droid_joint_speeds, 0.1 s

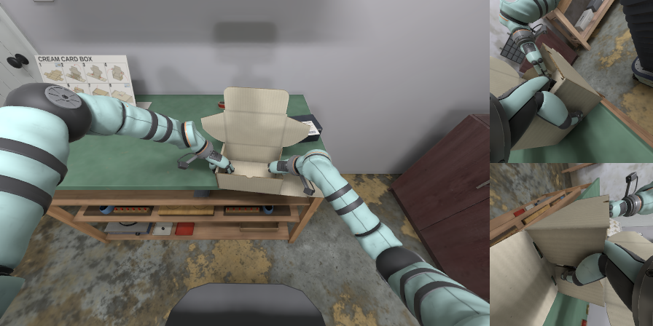R joints 31 25 -23 96 62 -69 -42, 550 -111 853, 57 -8 -82, 14 99 0, 0, tips 12 30 105, 18 42 104, 4 40 104. L joints 100 37 -128 75 -14 38 68, 525 92 855, 7 3 -100, 12 99 4, 15, tips 13 -25 103, 17 -52 103, 4 -55 104. Torso joints 266. Base. Head 1 44. Camera 128 1 1390, 65 1 -76, 1 -100 0

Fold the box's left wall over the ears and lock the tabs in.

[0.00, 0.00, 0.00, 0.00, 0.00, 0.00, 0.00, 1.00, 0.000, 0.000, 0.000, 0.000, 0.000, 0.000, 0.000, 0.000, 0.000, 0.00, 0.00, 0.00, 0.00, 0.00, 0.00, 0.00, 0.80, 0.000, 0.045, 0.019, 0.010, -0.041, 0.020, -0.001, -0.018, 0.020, 0.000, 0.000, 0.000, 0.00, 0.00, 0.00]
